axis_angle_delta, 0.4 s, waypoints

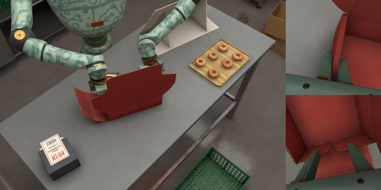R 483 -74 82, 0 2 -100, 100 -5 0, 59. L 483 172 41, 56 1 -83, 5 -100 1, 9. Base. Camera 1237 -153 1113, -55 19 -81, 33 94 0

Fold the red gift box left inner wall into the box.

right position: -0.1 -0.2 -0.8; rotation: -0.34 0.94 -0.05 0.4; gripper: 6.0
left position: 0.1 0.0 -1.2; rotation: -0.93 0.36 0.01 0.5; gripper: 0.8
base: 0.0 0.0 0.0
